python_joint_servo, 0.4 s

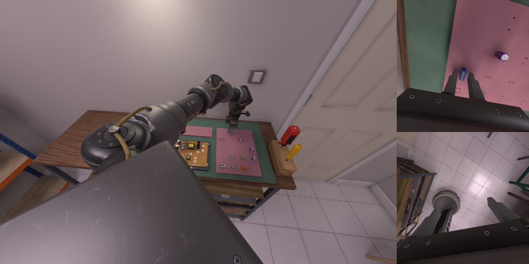R joints -26 136 25 109 -66 35 137, 451 -444 385, 0 0 -100, 0 -100 0, 110. L joints 83 27 -126 39 -59 24 -111, 638 444 43, 0 0 -100, -67 -75 0, 24. Torso joints 842. Base. Head 54 47. Camera 97 65 689, 40 56 -73, 81 -59 0
right.servo_j([-0.447, 2.369, 0.428, 1.906, -1.150, 0.602, 2.392])
right.gripper.move(0.110)
left.servo_j([1.454, 0.475, -2.191, 0.685, -1.027, 0.425, -1.937])
left.gripper.move(0.024)
torso.move(0.842)
base.move(0.000, 0.000, 0.000)
head.move(0.942, 0.813)

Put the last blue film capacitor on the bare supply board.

left.servo_j([1.436, 0.462, -2.199, 0.655, -1.012, 0.437, -1.940])
head.move(0.939, 0.813)
